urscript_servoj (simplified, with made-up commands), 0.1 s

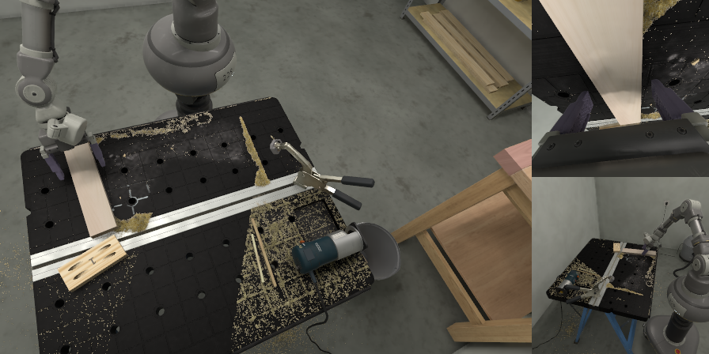R joints 111 53 16 95 33 26 -96, 24 -576 32, 38 -27 -88, 58 82 0, 94. Torso joints 106. Camera 554 -780 823, -8 48 -87, 89 43 16
servoj([1.9411, 0.9178, 0.2725, 1.6637, 0.5683, 0.4456, -1.6774])
rq_move(0)
set_torso([0.106])

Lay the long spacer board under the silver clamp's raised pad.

servoj([1.9385, 0.9463, 0.2787, 1.6554, 0.5718, 0.4220, -1.6831])
rq_move(109)
